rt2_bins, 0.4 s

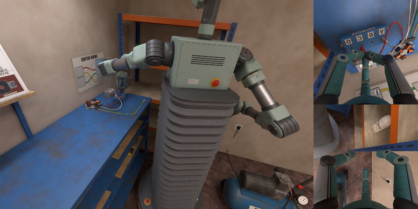R 200 -316 838, 55 25 -80, 64 -74 21, 59, tips 0 -38 146, 32 19 147, -32 19 147. L 482 451 948, -11 22 -97, -99 6 12, 4, tips 0 9 147, 11 -6 146, -7 -5 147. Base. Camera -654 284 1427, 87 -12 -48, -9 -99 9

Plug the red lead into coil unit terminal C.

0 128 128 128 128 128 128 148 128 128 128 128 128 128 128 128 128 129 130 122 137 140 128 252 128 128 128 128 128 128 128 128 128 128 128 128
